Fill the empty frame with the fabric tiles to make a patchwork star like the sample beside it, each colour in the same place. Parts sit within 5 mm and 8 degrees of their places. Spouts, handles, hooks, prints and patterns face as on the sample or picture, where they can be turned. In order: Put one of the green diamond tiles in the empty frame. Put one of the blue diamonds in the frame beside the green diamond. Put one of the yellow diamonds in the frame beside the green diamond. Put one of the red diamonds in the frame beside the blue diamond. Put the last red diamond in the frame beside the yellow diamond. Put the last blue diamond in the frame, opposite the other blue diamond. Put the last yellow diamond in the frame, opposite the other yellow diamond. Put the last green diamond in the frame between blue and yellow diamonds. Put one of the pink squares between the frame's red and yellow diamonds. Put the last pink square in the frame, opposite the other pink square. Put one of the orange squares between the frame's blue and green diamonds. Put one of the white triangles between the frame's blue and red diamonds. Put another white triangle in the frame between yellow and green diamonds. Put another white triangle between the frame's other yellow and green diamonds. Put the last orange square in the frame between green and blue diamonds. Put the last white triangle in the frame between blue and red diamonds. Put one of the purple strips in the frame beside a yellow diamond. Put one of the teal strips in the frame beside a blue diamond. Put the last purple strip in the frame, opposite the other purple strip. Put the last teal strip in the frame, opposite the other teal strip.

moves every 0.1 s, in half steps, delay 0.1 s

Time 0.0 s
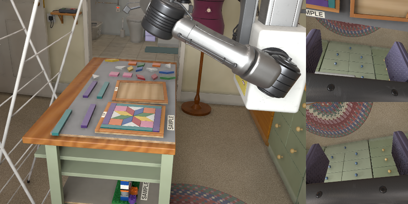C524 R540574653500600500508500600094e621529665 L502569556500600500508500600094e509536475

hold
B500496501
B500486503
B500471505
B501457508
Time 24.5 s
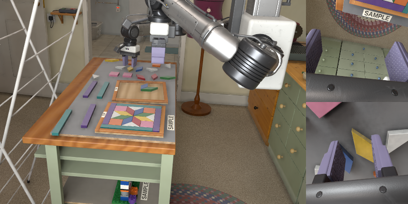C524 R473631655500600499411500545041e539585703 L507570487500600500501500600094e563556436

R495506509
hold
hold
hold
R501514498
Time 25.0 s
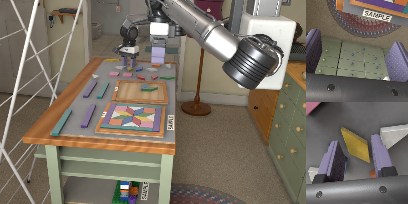C524 R472632656500600500412500547041e539585703 L507570487500600500501500600094e563556436

R501526498
R500528500
R500518500
R500510500
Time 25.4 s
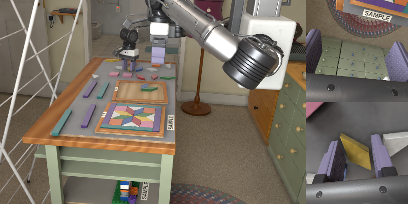C524 R472637656500600500412500547041e539587703 L507570486500600500501500600094e563556436

hold
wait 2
R500500500499500502490
hold
hold
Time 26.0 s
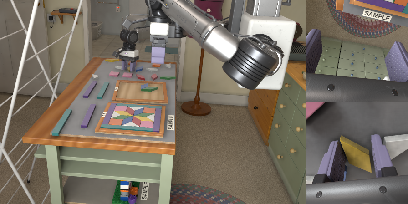C524 R472637656499600500412499547041e540588703 L507570487500600500501500600094e563556436

hold
hold
hold
R500490500501500498497
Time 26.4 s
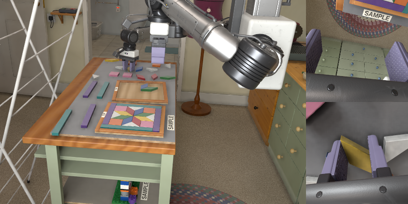C524 R472637656499600500412499547032e540588703 L507570487500600500501500600094e563556436

R500472500
R500462492500496500500
R506466481500488500500
R516476459500478500500
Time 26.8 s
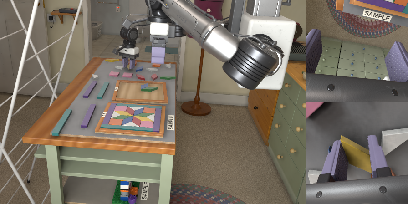C524 R473632655500600500411500545032e539585703 L507570487500600500501500600094e563556436

R524482438500468500500
R530486419500462500500
R533488408498460499500e474494474
R537490402498460499500
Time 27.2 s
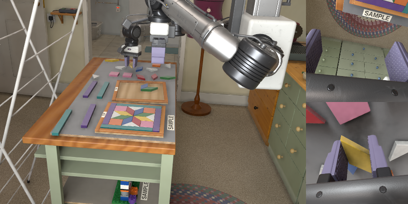C524 R478628641499600500403499524032e535585699 L507570487500600500501500600094e563556436

R537492402500460500500
R537496401500460500500
R537496401500460500500
R537498401500460500500
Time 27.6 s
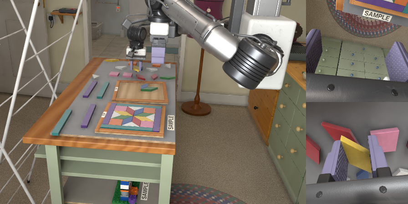C524 R486627621499600500400499495032e528585690 L507570487500600500501500600094e563556436

R537500401500460500500e461498441
R537504402498460499500
R537504402498460499500
R537506402500460500500
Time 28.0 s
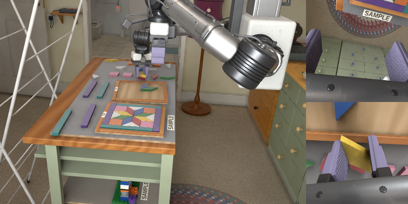C524 R493627601500600499406499467032e520586676 L507570487500600500501500600094e562556436

R537508401500460500500
R536512406500460500500
R533514416500460500500
R525516434500466500500
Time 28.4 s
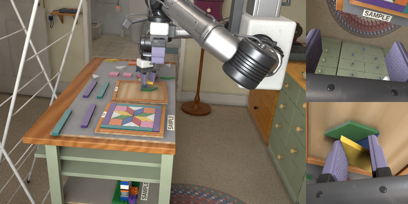C524 R501629581500600500419499441032e514587660 L507569486500600500501500600094e563556436

R517516455498474499500
R510512474498482499500
R505506489500492500500
hold
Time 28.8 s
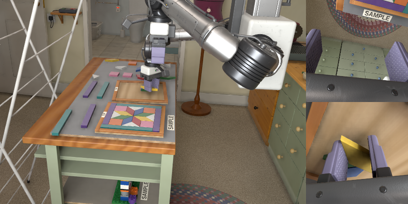C524 R505632572500600499431499428032e513589654 L507570487500600500501500600094e563556436

hold
hold
R500508500
R500516500
R500520500
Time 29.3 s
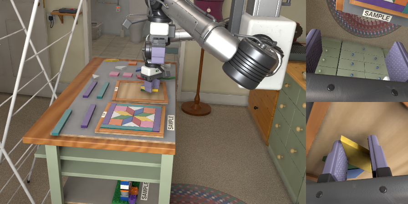C524 R505633572500600499430499428032e513590654 L507570487500600500501500600094e563556436

R499516502
R499510504
R498506506
hold
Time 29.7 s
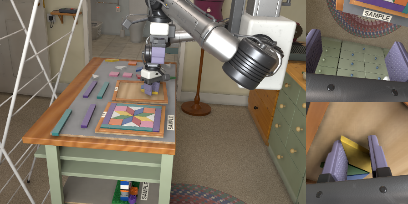C524 R505635573500600499430500428032e513591655 L507570487500600500501500600094e563556436

hold
hold
R500500500500500500509
hold
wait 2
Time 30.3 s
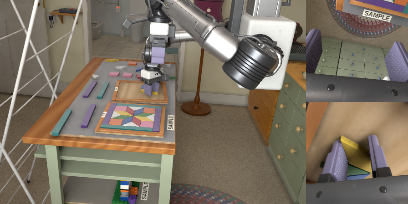C524 R504636573500600499430499428032e514591655 L507570487500600500501500600094e563556436

hold
hold
R500496500
R500482500
R501468502
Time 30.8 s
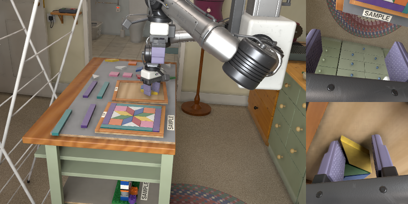C524 R504635573500600499430500428041e513591655 L507570487500600500501500600094e563556436

R501470517500504500500
R502480536500510500500e506484531
R501484561500516500500e513482556
R501486582500520500500
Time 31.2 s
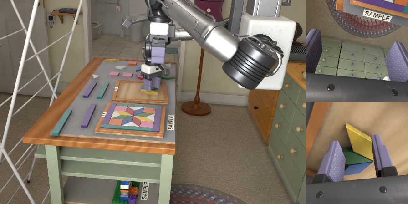C524 R505630578500600499427499432041e515587661 L507569486500600500501500600094e563556436

R504490601501522498500
R505492610501524498500
R504496614500524500500
R504500614500524500500
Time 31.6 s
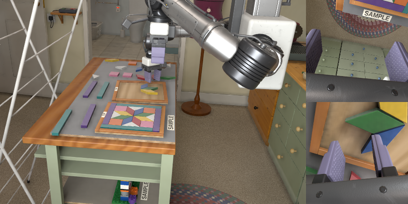C524 R505627599500600499417499444041e523586682 L507570487500600500501500600094e563556436

R504504614500522500500
R503506611501522498500
R503512603502522499500
R503516588502522501500
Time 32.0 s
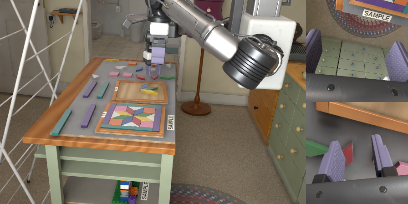C524 R506628622500600499409500459041e537586701 L507570487500600500501500600094e563556436

R502518563500518500500
R502516542500514500500
R500510521
hold
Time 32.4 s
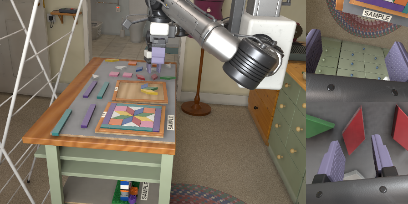C524 R506632634500600499405500470041e544586708 L507570487500600500501500600094e563556436

hold
hold
R500514500500502500500
R500526500e500502500
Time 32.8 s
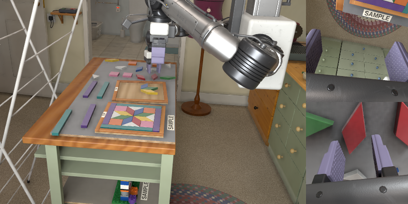C524 R506633635500600499405500470041e544587707 L507570487500600500501500600094e563556436

R502528501e502506501
R500520500e502506501
R500512500
hold
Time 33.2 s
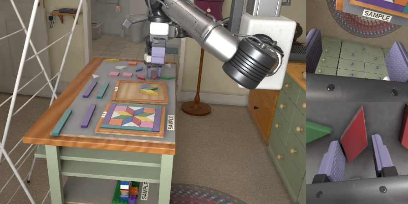C524 R506637635500600499404500471041e545588707 L507569487500600500501500600094e563555436

hold
hold
R500500500500500500489
hold
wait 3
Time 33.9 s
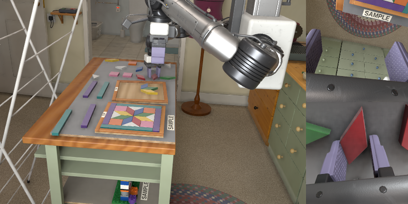C524 R506637635500600499404500471032e545588707 L507570487500600500501500600094e563556436

hold
R500490500
R500472500
R496462493500498500500
